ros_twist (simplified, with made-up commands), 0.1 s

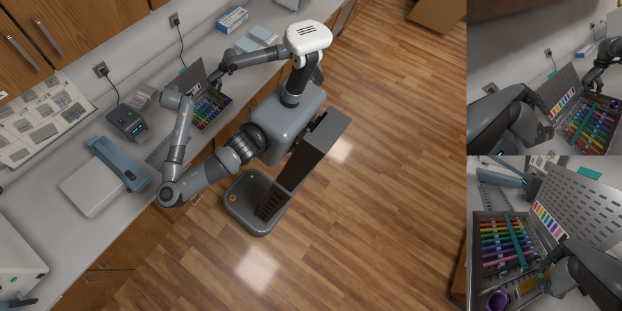R 544 -145 50, -24 11 -96, 73 67 -11, 0, tips 16 34 124, 24 57 125, 6 44 70, -13 40 63. L 495 139 253, -2 -27 -96, -93 35 -8, 11, tips 17 -27 123, 25 -65 125, 6 -44 75, -13 -40 67. Base. Camera -122 539 1121, 26 -36 -90, -76 -65 4

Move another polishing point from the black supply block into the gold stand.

right_twist: {linear: {x: 0.000, y: 0.000, z: 0.000}, angular: {x: 0.00, y: 0.00, z: 0.00}}
right_gripper: {position: 0.000}
right_thumb: {thumb_x: 0.000, thumb_y: 0.000, thumb_z: 0.000}
right_index: {index_x: 0.000, index_y: 0.000, index_z: 0.000}
right_middle: {middle_x: 0.000, middle_y: 0.000, middle_z: 0.000}
right_ring: {ring_x: 0.000, ring_y: 0.000, ring_z: 0.000}
left_twist: {linear: {x: 0.000, y: 0.000, z: 0.000}, angular: {x: 0.00, y: 0.00, z: 0.00}}
left_gripper: {position: 0.010}
left_thumb: {thumb_x: 0.000, thumb_y: 0.000, thumb_z: 0.000}
left_index: {index_x: 0.000, index_y: 0.000, index_z: 0.000}
left_middle: {middle_x: 0.000, middle_y: 0.000, middle_z: 0.000}
left_ring: {ring_x: 0.000, ring_y: 0.000, ring_z: 0.000}
cmd_vel: {linear: {x: 0.000, y: 0.000}, angular: {z: 0.00}}
